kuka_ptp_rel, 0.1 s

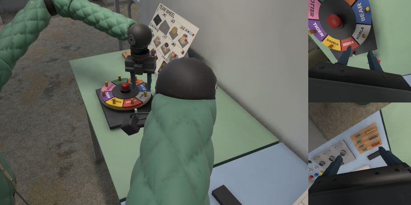R joints 119 59 -91 119 -65 103 -110, 598 -267 287, 0 0 -100, 11 99 0, 110. L joints 124 60 -116 120 106 -85 -60, 652 302 128, 0 0 -100, 90 -43 0, 50. Torso joints 488. Base. Camera 474 -559 706, 20 77 -60, 97 -26 -1

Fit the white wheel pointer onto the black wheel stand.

L: PTP_REL {A1 0.08, A2 -0.98, A3 -0.42, A4 -0.47, A5 0.41, A6 0.60, A7 8.83}
